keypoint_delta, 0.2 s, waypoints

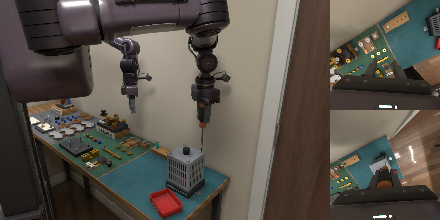R 138 347 822, 0 100 1, 46 1 -89, 29. L -161 399 1068, 0 100 0, 24 0 -97, 44. Base. Camera 647, 0 36 93, 100 1 0

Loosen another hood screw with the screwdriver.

R500500500512500474486499525 L500500500 B500500500
